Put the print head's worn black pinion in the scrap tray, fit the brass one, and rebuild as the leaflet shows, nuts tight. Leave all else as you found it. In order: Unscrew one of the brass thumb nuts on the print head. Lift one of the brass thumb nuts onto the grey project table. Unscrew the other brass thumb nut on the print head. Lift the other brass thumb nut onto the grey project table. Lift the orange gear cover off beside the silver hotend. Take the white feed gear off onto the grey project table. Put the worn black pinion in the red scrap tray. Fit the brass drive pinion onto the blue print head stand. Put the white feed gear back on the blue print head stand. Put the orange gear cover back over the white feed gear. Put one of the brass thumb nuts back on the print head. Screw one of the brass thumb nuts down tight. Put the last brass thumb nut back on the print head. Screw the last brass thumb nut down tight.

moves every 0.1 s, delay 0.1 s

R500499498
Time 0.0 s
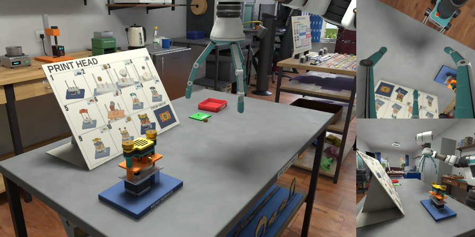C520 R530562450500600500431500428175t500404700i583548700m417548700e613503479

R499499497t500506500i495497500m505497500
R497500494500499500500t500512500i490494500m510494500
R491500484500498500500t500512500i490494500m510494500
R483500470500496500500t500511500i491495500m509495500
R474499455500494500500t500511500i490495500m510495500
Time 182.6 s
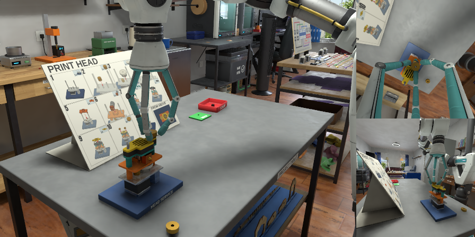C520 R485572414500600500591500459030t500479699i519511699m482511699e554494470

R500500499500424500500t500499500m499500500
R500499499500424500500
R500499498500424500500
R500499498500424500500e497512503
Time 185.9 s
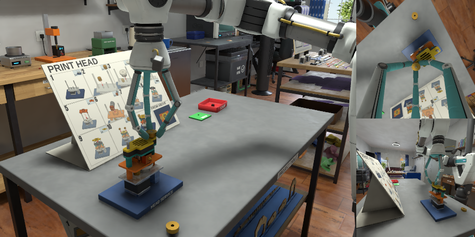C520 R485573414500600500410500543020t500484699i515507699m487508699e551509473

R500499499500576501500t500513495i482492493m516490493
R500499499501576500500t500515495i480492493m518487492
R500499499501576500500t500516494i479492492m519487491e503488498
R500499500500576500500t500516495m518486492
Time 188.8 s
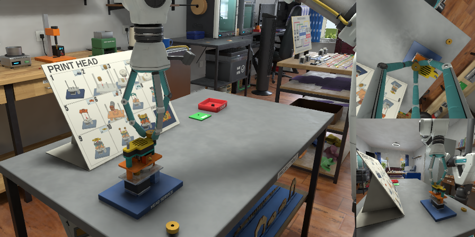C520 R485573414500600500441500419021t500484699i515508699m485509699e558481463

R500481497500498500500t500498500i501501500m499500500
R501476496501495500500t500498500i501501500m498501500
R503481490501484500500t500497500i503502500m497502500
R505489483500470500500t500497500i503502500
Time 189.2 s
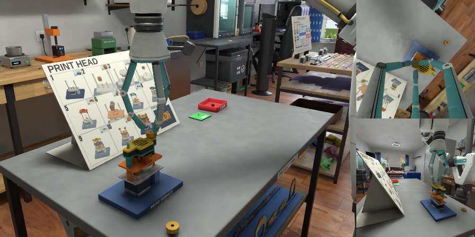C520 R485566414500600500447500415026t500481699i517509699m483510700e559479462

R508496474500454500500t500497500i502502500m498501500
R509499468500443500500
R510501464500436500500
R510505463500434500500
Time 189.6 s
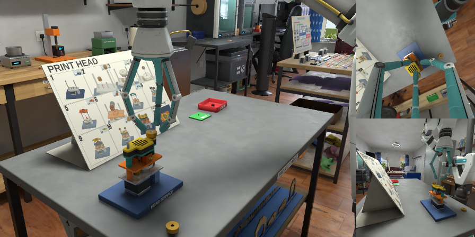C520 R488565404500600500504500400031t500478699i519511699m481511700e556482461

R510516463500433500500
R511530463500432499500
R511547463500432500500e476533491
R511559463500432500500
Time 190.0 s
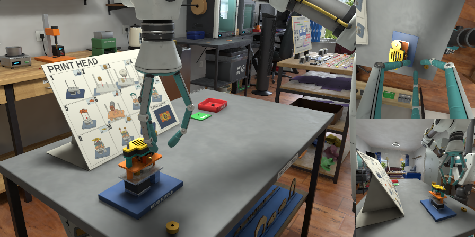C520 R492574392500600500574500432031t500478699i519511699m481511700e549491459

R511564463500432500500
R511560463500433500500
R510546465500437500500
R510531469500443500500
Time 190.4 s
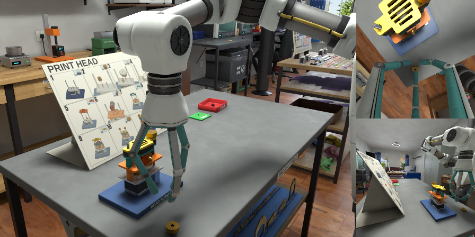C520 R495594380501600501600499504031t500478699i519511699m481511700e541504454

R507516477500458501500
R505506485500473501500
hold
R502500497499495500500
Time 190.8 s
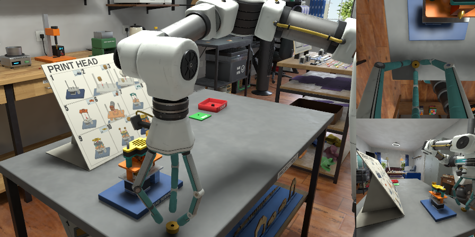C520 R497599374500600501591500542031t500478699i519511699m481511700e538508451

hold
hold
hold
hold
hold
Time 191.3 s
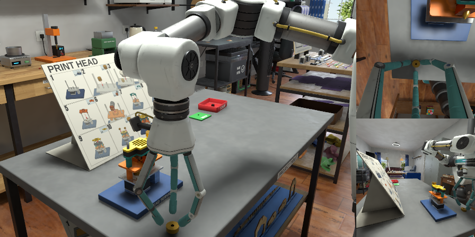C520 R497599374500600500590500543031t500478699i519511699m481511700e538509451

hold
R501499500
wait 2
R501502499
R502505499501500500500
R502511499
R502515499
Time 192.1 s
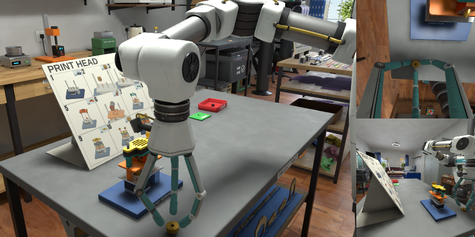C520 R497600374500600500590500543031t500478699i519511699m481511700e538509451

R501515499
R501511500
hold
R501502499
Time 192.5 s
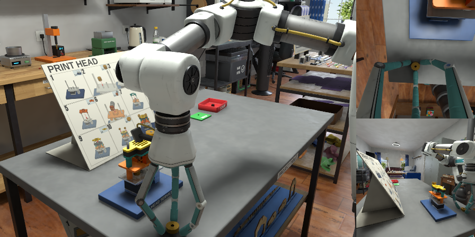C520 R498605375500600501590500543031t500478699i519511699m481511700e538511451

hold
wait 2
Rt500504500i496498500m504497500
hold
Rt500504500i496498500m504497500
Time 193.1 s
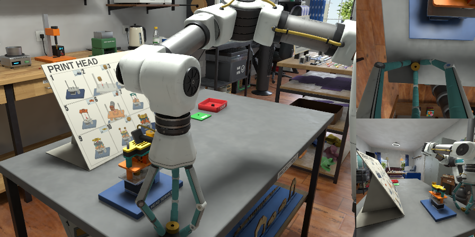C520 R498605374500600501590500543027t500480699i517510699m483510700e538511451

Rt500504500i496498500m504498500
Rt500500501i501500500m505498500
Rt500501500i499499500m502499500
Rt500507498i491494497m509495497
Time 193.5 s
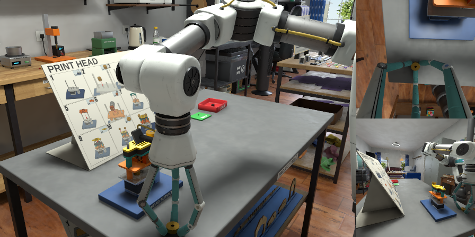C520 R498605374500600501590500543023t500482700i516509700m486508700e538511451

Rt500512495i484491494m514492494
R500498500t500510496i487493495m512493495
R500495500t500511496i486492494m513491494
R500485500500497500500
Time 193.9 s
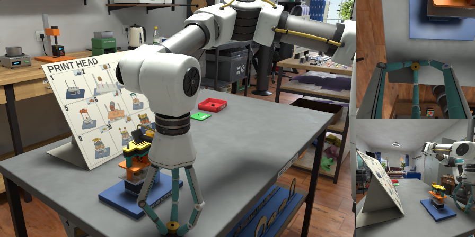C520 R498605375500600501590500543019t500483699i514509699m487508699e538511451

R499471501500493500500i486491495
R495454504500482500500i487491495
R490440509500466500500
R486432514500451500500
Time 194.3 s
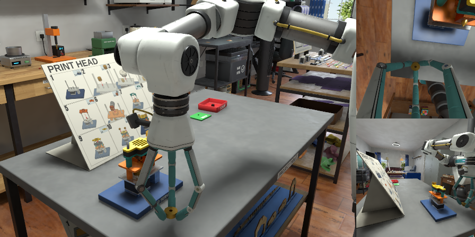C520 R496592376500600500581500559019t500483699i514508699m487508699e539506452

R483429518500440500500
R482434520500435499500t500512496i484490494m515490494
R482446520500432499500t500514496i482489493m517488493
R481462520501432500500t500516495i480488492m519487492
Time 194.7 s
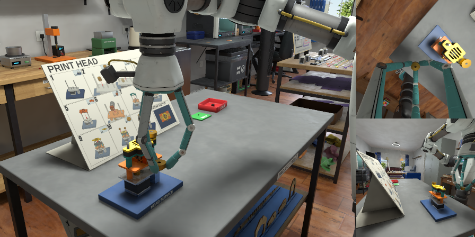C520 R490570382500600500522500598019t500483699i514508699m487508699e542502454

R480478520501431500500i481488492
R481489521501431500500
R480496520500431500500
R481499520500431500500
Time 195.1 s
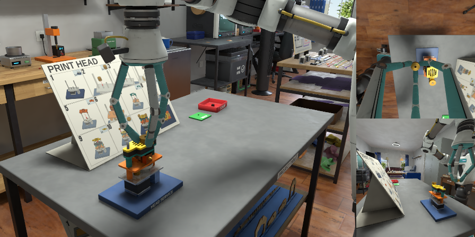C520 R484564389500600500454500589019t500483699i513508699m487508699e542503455

R480499521500431500500
R481501520501433500500
R482503519501438500500
R486505514501449500500
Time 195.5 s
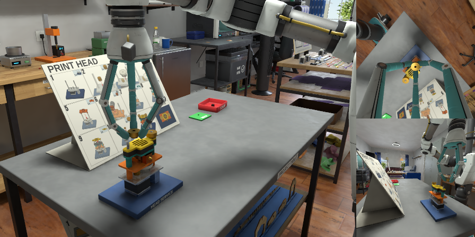C520 R476565397500600500402500521019t500483699i513508699m487508699e541507456

R491507509500465500500
R495507504500480500500
R498505502t500513496i485489494m515488493
Rt500510497i488490495m512490495
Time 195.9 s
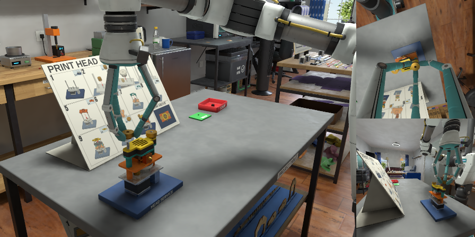C520 R474567399500600500401500489019t500483699i514508699m487508699e540510456

R501500499500499501500
R501499499t500511497
Ri488491495
hold
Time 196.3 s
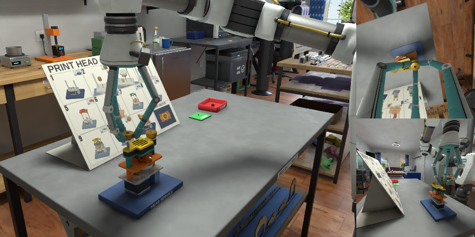C520 R474567400500600500401500488019t500483699i514508699m487507699e541510457

hold
R500500498500499499500
R500501498
R500502498
R500503499
R500503499
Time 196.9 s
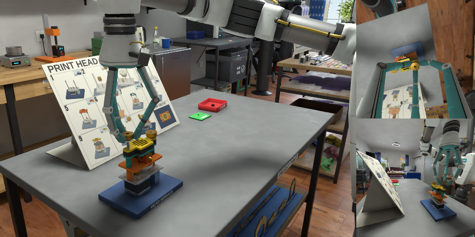C520 R473568399501600500401501487019t500483699i514508699m487507699e540510456

R500503499
R500503499
R501503499
R501503499
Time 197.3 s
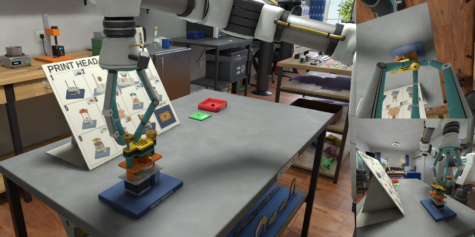C520 R473569399500600500401500487019t500483699i514508699m487507699e540511456

hold
hold
hold
R501501499
R501503499m511490495
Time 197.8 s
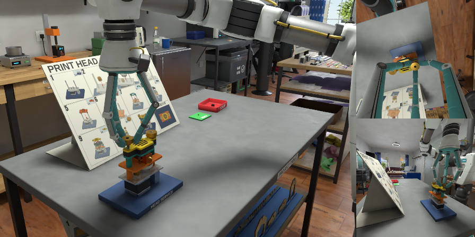C520 R473570399500600500401500487019t500483699i514508699m487507699e540511457

R501505499
R500504499500504500500
R500502499500523500500
R500500499500546500500
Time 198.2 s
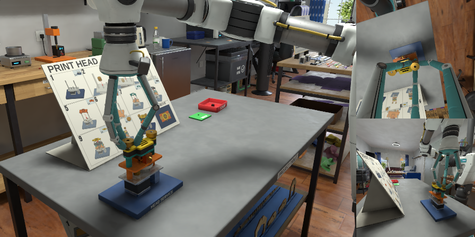C520 R473572399501600500400501490019t500482699i514507699m486507699e540512457

R501500499501563500500
R501500500501570501500e502493501
R501500500501572501500
R501500500500572501500t500514496i486491495m514489494
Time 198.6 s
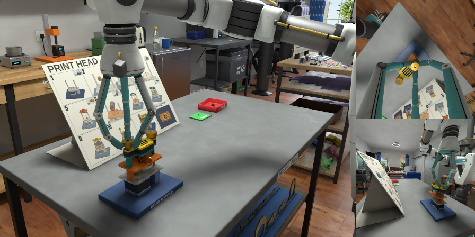C520 R473572400500600500418500557019t500482699i514507699m486507699e541510457

R501500499500572500500t500516495i484489494m516488493
R500500499500572500500t500517494i482488493m518486492
R501500499500573500500
R501500499500573500500t500515495i485489494m516488493
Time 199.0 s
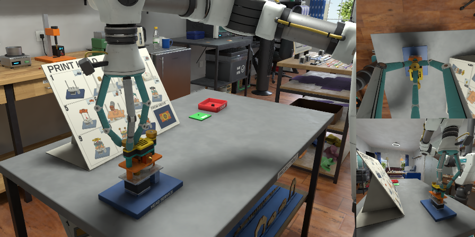C520 R474572400501600500487500599019t500483699i513507699m486507699e541508457

R501500499500573500500t500516495i483488493m518486492
R500500499501572500500
R500500499501572500500
R500500499501572500500e502490499
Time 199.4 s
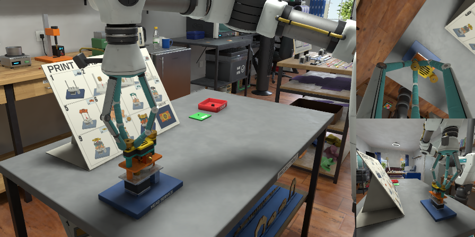C520 R474572400501600500566500575019t500483699i513508699m486507699e542506457

R500500499501573501500
R500500499501573501500
R500500498500573500500
R500500499500573500500
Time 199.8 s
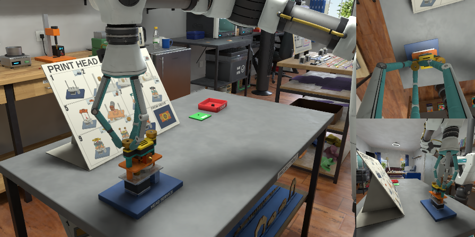C520 R474572400500600500600500501019t500483699i513508699m486507699e543502456

R500500499500573500500
R500500499501573500500i484487493
R500500499501572500500
R499500499500572500500
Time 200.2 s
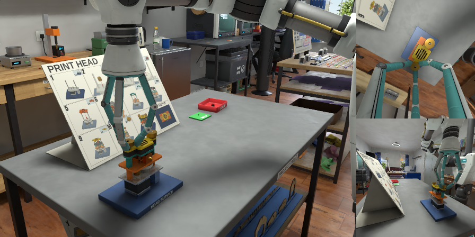C520 R474572399500600500567500426019t500483699i513508699m486507699e543499455

R499500499500572500500
R500500499500573500500
R500500499501573500500
R500500499501569500500e503487493
